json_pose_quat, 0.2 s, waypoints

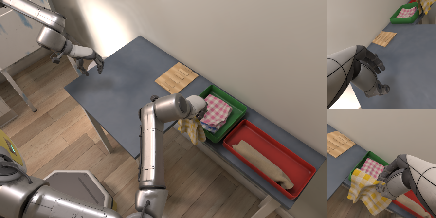R 677 -374 163, 3 3 -100, 100 1 3, 0, tips 18 47 132, 24 62 135, 7 63 134, -11 58 131. L 553 121 138, -3 -6 -100, -90 43 0, 40, tips 14 -23 135, 25 -79 135, 6 -79 135, -11 -80 131. Base. Camera 293 -709 968, 34 45 -83, 73 -68 -7
{"right": {"position": [0.677, -0.374, 0.163], "rotation": [0.001, 0.703, 0.711, 0.019], "gripper": 0.000, "thumb": [0.018, 0.047, 0.132], "index": [0.024, 0.062, 0.135], "middle": [0.007, 0.063, 0.134], "ring": [-0.011, 0.058, 0.131]}, "left": {"position": [0.553, 0.121, 0.138], "rotation": [0.029, 0.535, -0.844, 0.020], "gripper": 0.040, "thumb": [0.014, -0.023, 0.135], "index": [0.025, -0.079, 0.135], "middle": [0.006, -0.079, 0.135], "ring": [-0.011, -0.080, 0.131]}, "base": [0.000, 0.000, 0.000]}

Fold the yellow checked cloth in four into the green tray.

{"right": {"position": [0.699, -0.373, 0.155], "rotation": [-0.003, 0.703, 0.711, 0.017], "thumb": [0.019, 0.063, 0.125], "index": [0.022, 0.049, 0.130], "middle": [0.006, 0.058, 0.132]}, "left": {"gripper": 0.039, "index": [0.025, -0.078, 0.135]}}
